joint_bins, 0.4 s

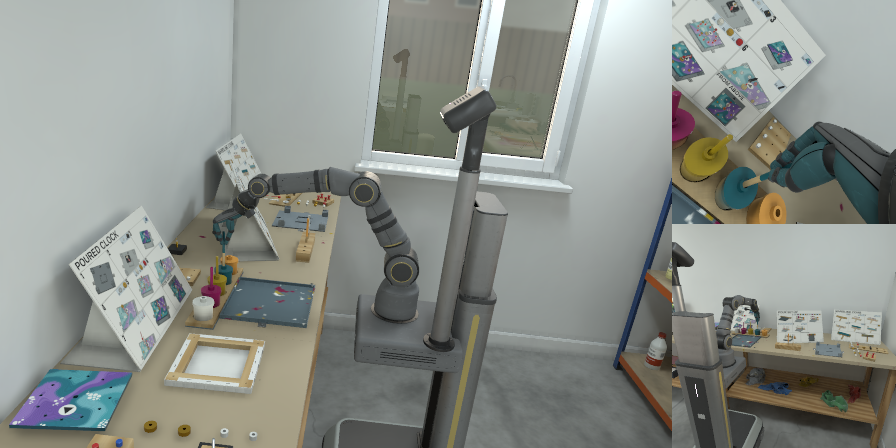R joints 2 23 -2 78 2 41 -3, 612 -19 976, 0 0 -100, 100 -4 0, 0, tips 13 31 105, 17 41 105, 3 45 106. Torso joints 446. Base. Camera 225 1513 1625, 3 -94 -34, -99 -6 9

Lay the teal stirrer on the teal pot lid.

127 132 128 148 128 104 128 1 128 128 128 128 128 128 128 128 128 128 128 128 128
